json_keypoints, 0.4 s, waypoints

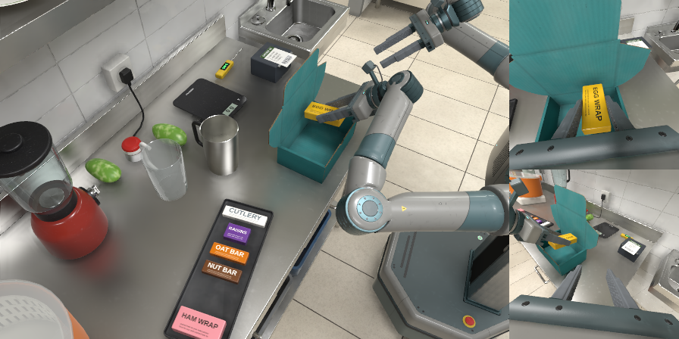R 545 -117 205, 70 41 -59, 51 -86 0, 59. L 640 110 130, 73 -8 -67, -11 -99 -1, 54. Base. Camera 460 981 968, 27 -55 -79, -91 -42 -1
{"right": {"points": [461.8, -166.6, 276.1, 525.3, -83.5, 205.4, 565.4, -151.5, 205.5]}, "left": {"points": [552.0, 119.9, 210.9, 635.9, 73.9, 129.6, 644.3, 147.1, 130.3]}, "base": [0.0, 0.0, 0.000]}

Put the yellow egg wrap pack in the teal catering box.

{"right": {"points": [461.6, -166.4, 276.3, 525.1, -83.3, 205.5, 565.3, -151.3, 205.7]}, "left": {"points": [550.3, 103.2, 211.1, 633.9, 57.4, 129.9, 642.5, 128.5, 130.2]}, "base": [0.0, 0.1, 0.000]}
